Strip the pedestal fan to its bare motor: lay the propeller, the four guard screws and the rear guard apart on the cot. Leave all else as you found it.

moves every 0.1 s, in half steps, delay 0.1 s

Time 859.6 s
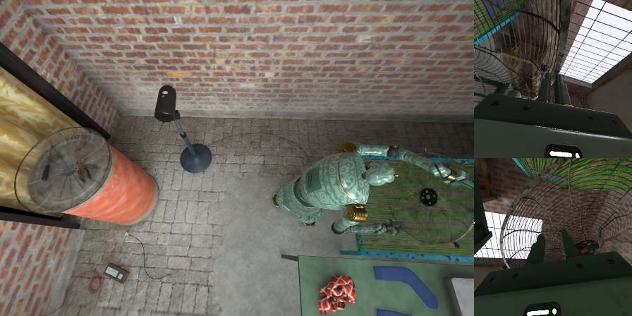C566 R812935288600497508493534594032e685945286 L847818336587508451510401502009e775859413

R507494463534508490500
R507492463534510490500
R507492463534510488500
R505494462534508488500
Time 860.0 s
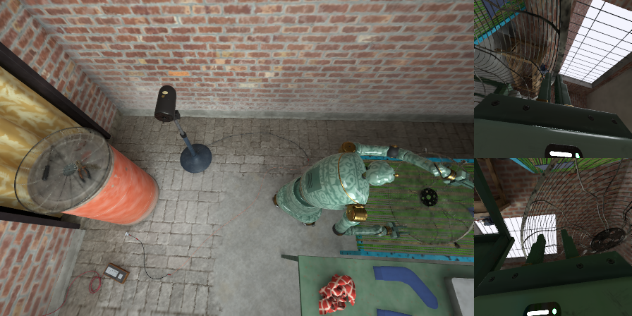C566 R814935281599489501501512599032e686944284 L847818336587508451510401502009e775859413

R505494462534508490500 L496492499
R507494463534510490500
R507494463535510489500
R505496462535508489500
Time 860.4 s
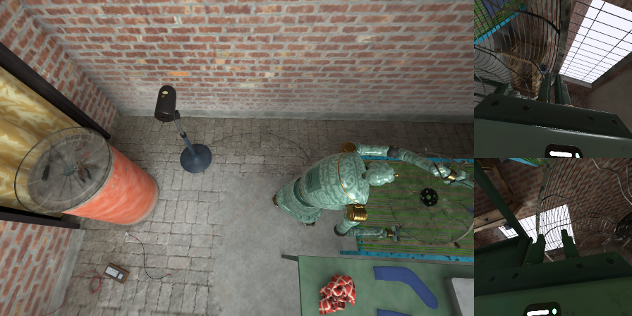C566 R816934273598482490507485599032e689944282 L847818336587508451510401502009e775859413

R505494462534508490500e515498496
R506494465531508491500
R504496478519506494500
hold
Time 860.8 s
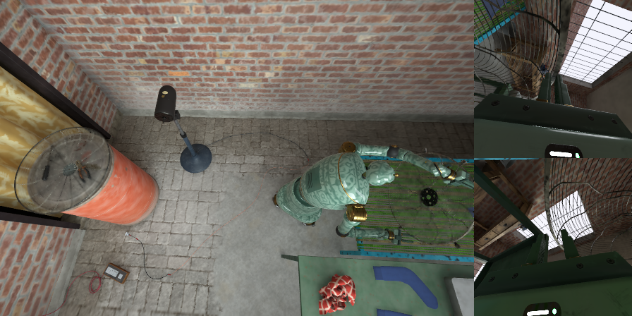C566 R817934265596479480511461591032e692943281 L847818335587508451510400502009e775859413

R497496500
R497496500500500500500
hold
hold
